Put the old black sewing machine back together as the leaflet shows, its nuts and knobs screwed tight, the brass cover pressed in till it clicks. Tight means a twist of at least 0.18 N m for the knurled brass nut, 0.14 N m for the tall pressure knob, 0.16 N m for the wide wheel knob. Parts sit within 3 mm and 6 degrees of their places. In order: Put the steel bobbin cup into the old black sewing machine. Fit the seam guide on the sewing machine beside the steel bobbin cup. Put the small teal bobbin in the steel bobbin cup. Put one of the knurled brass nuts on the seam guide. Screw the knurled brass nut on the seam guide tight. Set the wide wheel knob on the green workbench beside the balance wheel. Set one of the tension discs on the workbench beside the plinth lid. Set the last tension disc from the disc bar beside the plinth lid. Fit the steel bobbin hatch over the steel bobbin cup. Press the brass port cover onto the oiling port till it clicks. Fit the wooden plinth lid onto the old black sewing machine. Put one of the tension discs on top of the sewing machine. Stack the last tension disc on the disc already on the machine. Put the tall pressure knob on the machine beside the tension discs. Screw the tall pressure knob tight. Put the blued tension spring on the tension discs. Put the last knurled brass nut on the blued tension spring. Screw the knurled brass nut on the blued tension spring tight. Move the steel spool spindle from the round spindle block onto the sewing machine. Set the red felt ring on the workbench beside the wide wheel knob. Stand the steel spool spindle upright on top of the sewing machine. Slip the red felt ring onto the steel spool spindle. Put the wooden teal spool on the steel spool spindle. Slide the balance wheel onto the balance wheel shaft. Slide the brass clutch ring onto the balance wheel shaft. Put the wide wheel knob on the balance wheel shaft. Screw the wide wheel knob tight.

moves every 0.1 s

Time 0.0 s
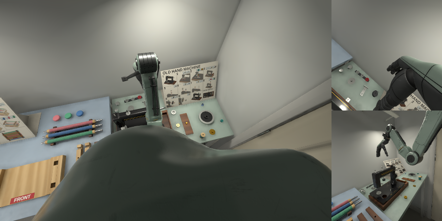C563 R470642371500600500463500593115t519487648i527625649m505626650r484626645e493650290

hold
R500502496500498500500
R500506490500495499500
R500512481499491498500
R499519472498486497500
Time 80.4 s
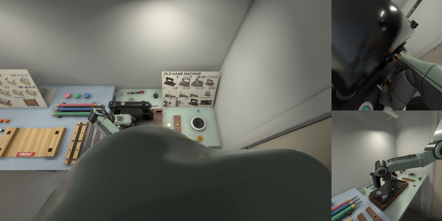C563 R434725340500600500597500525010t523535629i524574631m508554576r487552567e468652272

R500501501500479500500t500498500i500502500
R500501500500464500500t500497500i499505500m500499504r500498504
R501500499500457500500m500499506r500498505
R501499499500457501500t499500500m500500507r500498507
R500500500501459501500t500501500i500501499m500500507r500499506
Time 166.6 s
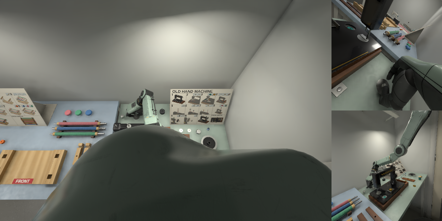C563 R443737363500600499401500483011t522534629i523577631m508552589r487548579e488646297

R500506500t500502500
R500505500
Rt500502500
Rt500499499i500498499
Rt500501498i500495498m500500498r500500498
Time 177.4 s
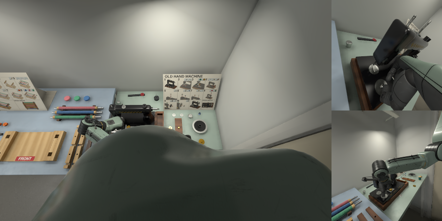C563 R419722334499600500581501559006t522538629i524572631m508553580r487550571e468654266

R523475492498505505500t500500499m500499509r500498508
R533475489496507506500m500500506r500500506
R544480487493506507500m500501504r500500504
R552486486490505508500
R557490486489502508500
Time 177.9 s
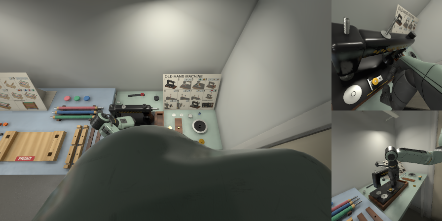C563 R440711327485598489585519549006t522538628i524575631m508553589r487548579e485659257

R559493488489499507500
R557495489490497506500
R554497490492495506500
R551499492494493505500
R548500493494493504500
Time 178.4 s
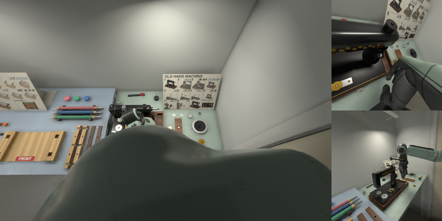C563 R470708321475592471577538552006t522538628i524575631m508553589r487548579e500661243

R546500493495492504500
R545500494496491504500
R543500495497491503500
R543501495498491503500
R543502495499490502500
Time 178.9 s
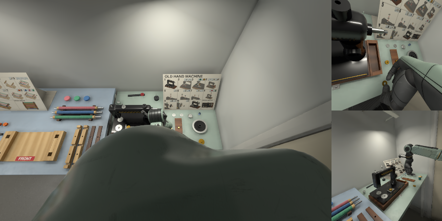C563 R492708318472588461565547560006t522538628i524575631m508553589r487548579e500660235

R543502495500490502500
R543503495501490502500
R543504496502489502500
R544504496503489501500
R545505496505489500500
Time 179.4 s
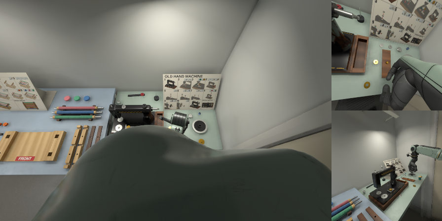C563 R519710315476588458547548574006t522538628i524575631m508553589r487548579e496660234

R545507496507488500500
R545508496509488499500
R545509496511489498500
R545509496512490497500
R545512497513490495500
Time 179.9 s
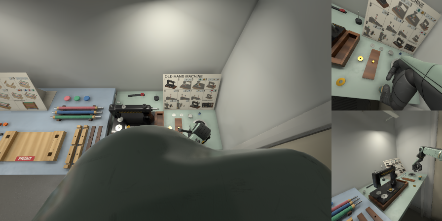C563 R545715313485595472530531590006t522538628i524575631m508553589r487548579e492660236

R546515498515490494500
R546519498516490494500
R546526498516491493500
R539532498514493493500
R525532499509496495500
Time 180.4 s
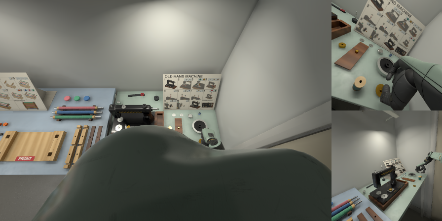C563 R568729313498600498516502599006t522538628i524575631m508553589r487548579e494661242

R511527500504498497500
R503518501
R500509500
R499503500500500499500
hold
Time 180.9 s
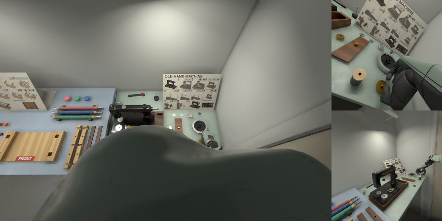C563 R570735313500600500515500599006t522538628i524575631m508553589r487548579e496661244

hold
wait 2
R500505500
R500509500
R500509500
R500507500
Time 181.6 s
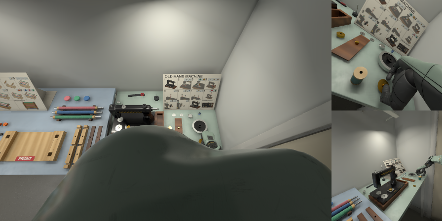C563 R570738313500600500515500599006t522538628i524575631m508553589r487548579e497661244

hold
R500501500
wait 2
Rt500501501i500498500
Rt500504501i500495500
Rt500504500i500495500
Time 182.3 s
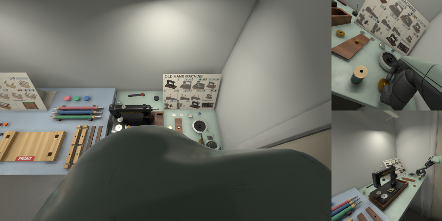C563 R570739313500600500515500599005t522539629i524573631m508553589r487548579e497661244

Rt500504500i501495500
Rt500503500i501495500
Rt500498500i500499500
Rt500501498i500497498m500500499
Rt501505496i501495496m500500496r500500497
R500499500t501507496i501494496r500500496
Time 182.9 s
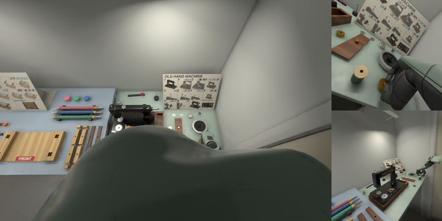C563 R570739313500600500515500599000t522541629i524568631m508553588r487548579e497661244

R500492500m500500496
R499485500499498499500t501508497i502492497m500500496r500500497
R497480500496492495500m500500496r500500497
R493477501492485490500m500500496r500500497
R490478502489479486500m500500496r500501497
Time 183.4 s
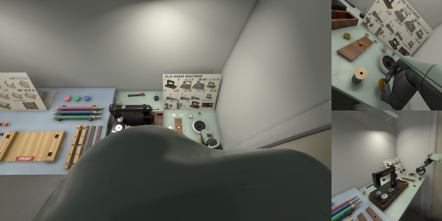C563 R569731313509599494503505600000t522541629i526568632m508553581r487548573e495661243

R488481503488476484500
R486483503487476484500i500493495m500500497r500501497
R485485503487476485500
R485487505487476485500m500501498r500501498
R483488506486476485500
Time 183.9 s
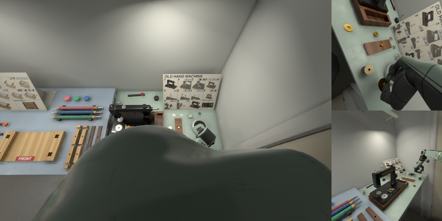C563 R564722314541590484467531589000t523541629i524568631m508553577r487550569e493660238

R481489506485475485500r500502499
R480490506485476485500
R479491506486476485500
R478491506486476486500
R477492506485477486500
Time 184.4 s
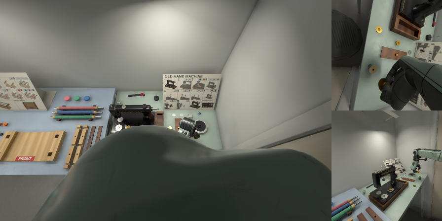C563 R553715318575566490447568550000t523541629i524568631m508554576r487552568e494660234

R476493506485478485500
R476494506486479485500
R476495506486479486500
R475495506486480485500
R475495505487480485500
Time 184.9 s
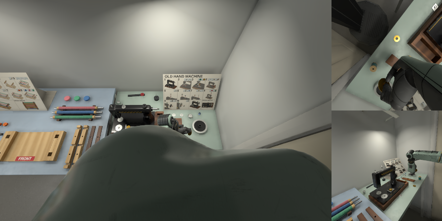C563 R541710322590543508456589511000t523541629i524568631m508554576r487552568e499660233

R474496505487480485500
R472497504486480483500
R471497504486479482500
R471498504486479482500
R470498503486480481500
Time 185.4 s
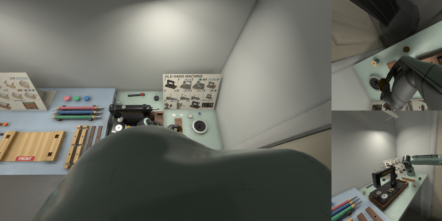C563 R524707326590516541496596472000t523541629i524568631m508554576r487552568e503660236

R469499502486480480500
R470500501486480480500
R470500501486480479500
R471500501487481478500
R472501500487482478500
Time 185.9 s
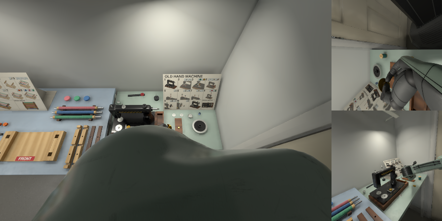C563 R506706328570497571547577457000t523541629i524568631m508554576r487552568e502661241

R472502500487483478500
R472502499487483477500
R473503499488483476500
R475503500488484475500
R476503500489485474500
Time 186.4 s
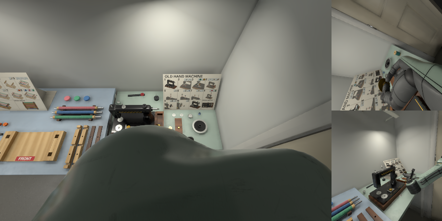C563 R490707328540491591587535465000t523541629i524568631m508554576r487552568e498661246

R477503500490485474500
R479502501490486474500
R480502502490486473500
R481502505492487472500
R483502509493488472500
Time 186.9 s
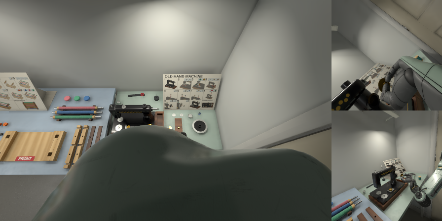C563 R476708329510496599597480489000t523541629i524568631m508554576r487552568e494661248

R486502514495490476500
R492502518497493484500
R496501518498496492500
R498500513
R500499507500500500500
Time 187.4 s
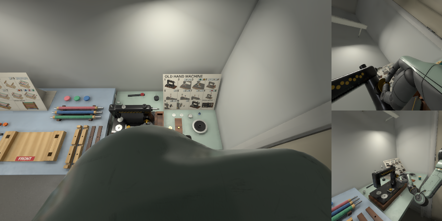C563 R471709338498500600589455502000t523541629i524568631m508554576r487552568e491660250

hold
hold
hold
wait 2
R500500501
R500501503
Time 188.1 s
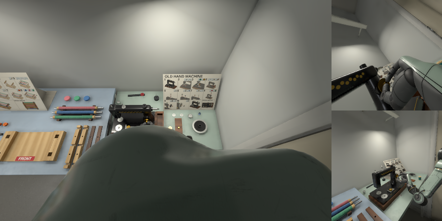C563 R471709339498500600589455501000t523541629i524568631m508554576r487552568e491660251

R499501504
R499501505
R500500505
R500500504
R500500503
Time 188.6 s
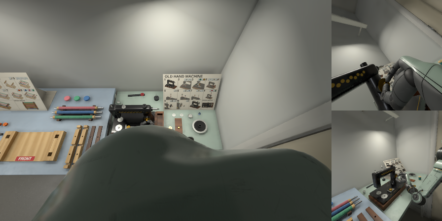C563 R471710341498500600589455501000t523541629i524568631m508554576r487552568e489660252

Rt500508496i501493497
hold
hold
R500500502
R500500505
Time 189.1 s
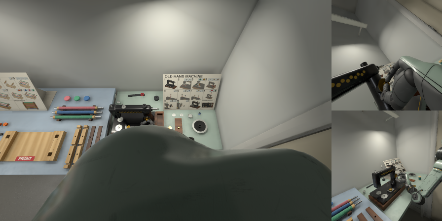C563 R471710342498500600589455501000t522541629i524568631m508554576r487552568e489660253

R500500507
R500500509
R499500511
R499500514
R499500515
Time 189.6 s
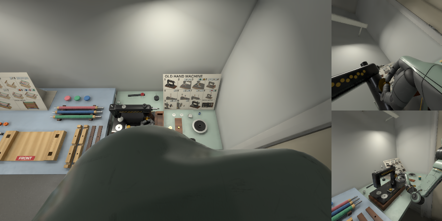C563 R471710344498500600589454501001t522540627i525568630m508554576r487552568e488660255

R498500517
R498500519
R499500520
R500500519
R498500518
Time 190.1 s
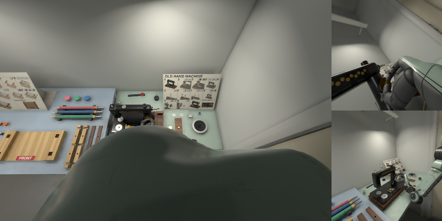C563 R472710346499499600589454501002t521540627i525567628m508554576r487552568e486659257

hold
R498500519
hold
hold
R498500514
R499500509
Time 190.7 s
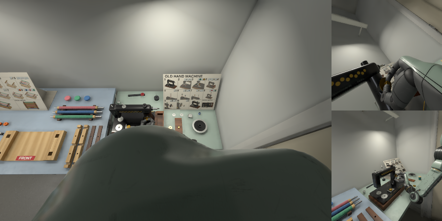C563 R472710346499499600589454501002t521539627i525567629m508554576r487552568e486659258

R499500505
R500500502
R501500500
R501500499
R501500499i501493496
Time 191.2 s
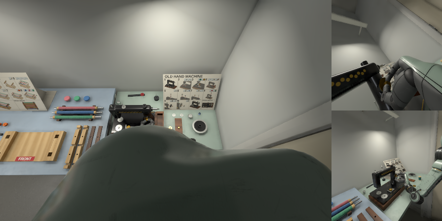C563 R472710344499500600589455501001t521540629i524567631m508554576r487552568e488660254

hold
hold
Rt501505498i501496498
R501500499500500501500t500501500i500500501
R501500499500500502500t500499500i500501500
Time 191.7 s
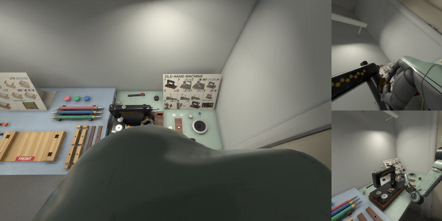C563 R472710344499500600590456501003t520539629i525568631m508554576r487552568e488660254

hold
R500500499500500500500t500499499i500501499
R500500497500500498500i500502500
R500500491t500496499i499504500
R501499484500500501500t500497500i499505500m500499503r500499502
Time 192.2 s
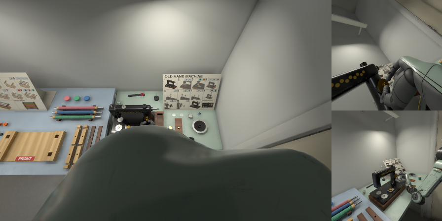C563 R472710342499500600589455501006t520537628i524571631m508554576r487552568e489660253

R503498481502503510500t501500501m500499507r500498506
R506497482504506520500t502502501i500502500m500500507r500497508
R508496487506508526500t502502500m500500507r500498508
R510495493507510528500m500500506
R511494496507511529500m499499505r500500503
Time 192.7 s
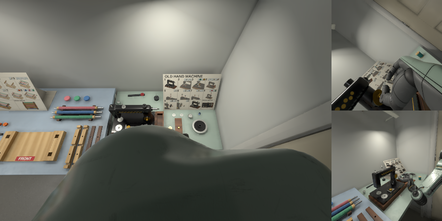C563 R477707333514493599599496486007t522537629i524575631m508553587r487548578e493661249

R513494498508511529500t500501500
R514495499508512529500r500500501
R515495501508514528500m500500501
R516496503508515526500
R518497505508517526500
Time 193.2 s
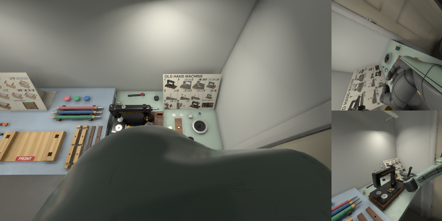C563 R486705333543494590579550466006t522538629i524575631m508552589r487548579e497661247

R519497505508518526500
R519498505507518525500
R520499506507519524500
R521500506508520523500
R521501506509519523500
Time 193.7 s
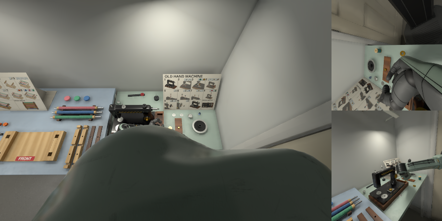C563 R499705336572510569531584455006t522538629i524575631m508552589r487548579e497661247

R521501506509519523500
R521502505509520523500
R520503505509520523500
R520503505510519523500
R520504505510520522500
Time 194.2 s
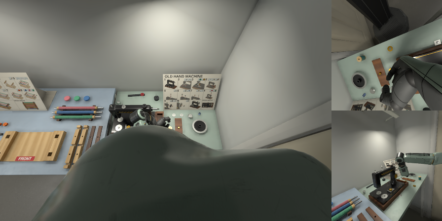C563 R511708337583535542476592471006t522538629i524575631m508552589r487548579e499661247

R519505504510520522500
R519505504510520522500
R518506503510520522500
R517507503509521522500
R516508502509521521500
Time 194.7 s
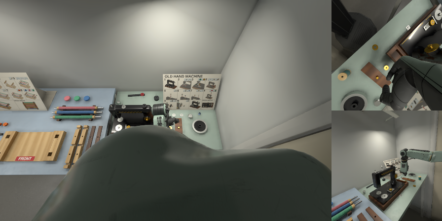C563 R520712339574565518433574506006t522538629i524575631m508552589r487548579e499661246

R515509502508521521500
R514510502508521522500
R514510502507522522500
R512511501506522522500
R511512502506522521500
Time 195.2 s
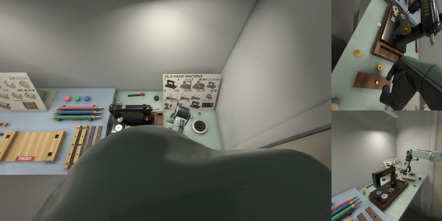C563 R526719339544590503420538546006t522538629i524575631m508552589r487548579e500661247

R509513502505522521500
R508513501505522522500
R507515501504521522500
R505518501503519520500
R503519501502514515500
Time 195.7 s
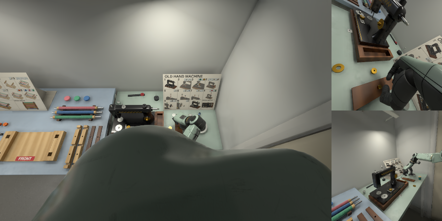C563 R528729339505600499436504577006t522538629i524575631m508552589r487548579e501661249

R502519501502509509500
R500515501501504503500
R499509500
R500504499
hold
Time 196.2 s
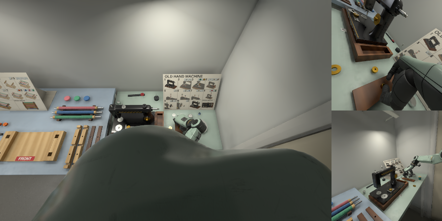C563 R529734340500600500440500580006t522538629i524575631m508552589r487548579e502661250

R500500500
hold
hold
R500505500
R499509500
R499509500
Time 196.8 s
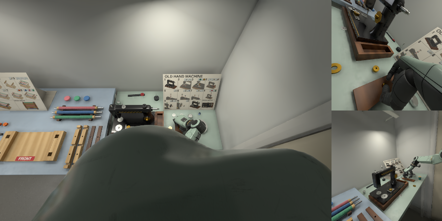C563 R528737340500600500440500580006t522538629i524575631m508552589r487548579e503661250

R500507500
R500504500
hold
hold
Rt500501500i500498500
Rt500504500i501495500
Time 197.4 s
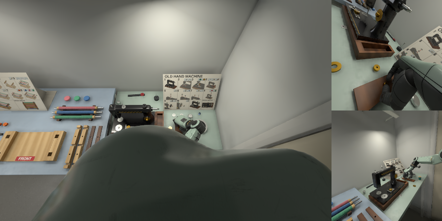C563 R528738340500600500440500580005t522538629i524574631m508552589r487548579e503661250

Rt500504500i501495500
Rt500504500i501495500
Rt500503500i500495500
Rt500503500i500495500
Rt500500498i500498498
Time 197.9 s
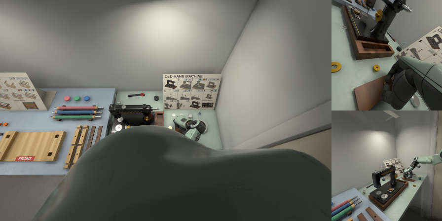C563 R528738340500600500440500580000t522542630i524568632m508552589r487548579e503661250

Rt501503497i501496497m500500497r500500498
R500500500500500501500t501505496i501495496m500500496r500500496
R500493500m500500496
R499485501500501501500t500506498m500500496r500500496
R490478505499504504500i501495498m500500496r500500497
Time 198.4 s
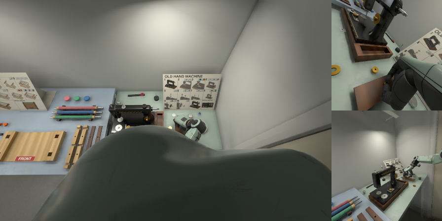C563 R527734340498600500441499581000t522541629i525568631m508552584r487548574e502661250

R478474510498508510500m500500496r500500497
R465475516497514516500m500500496r500501497
R456479518495517518500
R450484516491513512500t501506497m500500497r500501497
R448489513491505504500
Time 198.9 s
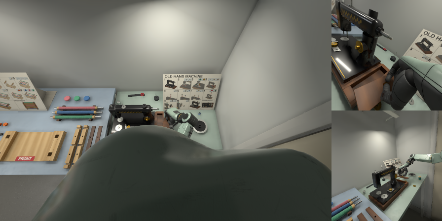C563 R504722348475596491462498592000t522541629i525568631m508552578r487550570e501661248

R456496508500493497500m500501498r500501498
R467503503509483493500
R480507500511483493500m500501498r500502499
R489507499510488496500
R495507499506493499500
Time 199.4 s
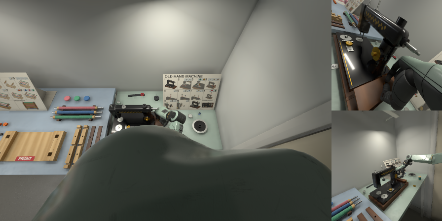C563 R491724350486599500442492581000t522541629i525568631m508554576r487552568e499661246

R499507500
R500505500
hold
hold
hold
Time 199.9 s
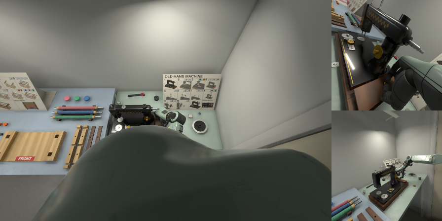C563 R491726349486599500441491580000t522541629i525568631m508554575r487552568e499661246

hold
hold
R500503500499500501500
R500505500
R501505499499500501500
R501503498
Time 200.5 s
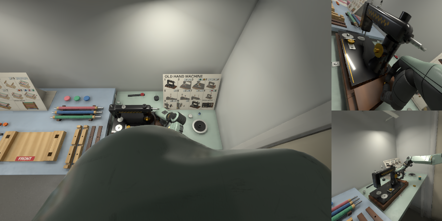C563 R491728349484599499441492580000t522541629i525568631m508554575r487552568e500661247

R500501497
R500501496
R502500498
R504501500
R505501500
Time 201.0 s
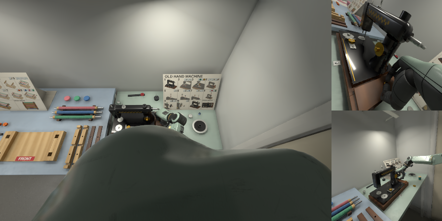C563 R492728348484599499441492580000t523542629i525569631m508554575r487552568e500661246

R504500500500500499500
R502501500500500497500
R500502500500500494500
R498503500500500491500
R497504500500500490500
